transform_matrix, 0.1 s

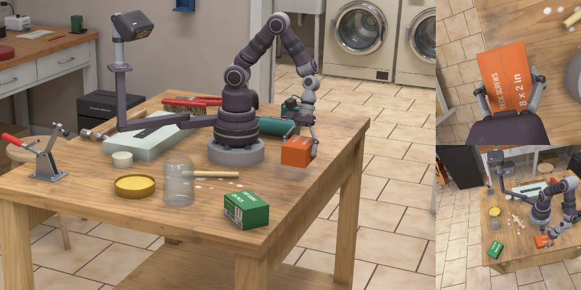R 200 107 920, 29 -29 -91, -71 -71 0, 70. Camera 1873 -749 1629, -88 32 -35, 34 94 1
matrix: 0.643 -0.708 0.293 0.200 -0.645 -0.707 -0.291 0.107 0.413 -0.001 -0.911 0.920; gripper: 0.070

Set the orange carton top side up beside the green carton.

matrix: 0.642 -0.708 0.294 0.236 -0.645 -0.706 -0.293 0.057 0.415 -0.001 -0.910 0.919; gripper: 0.060
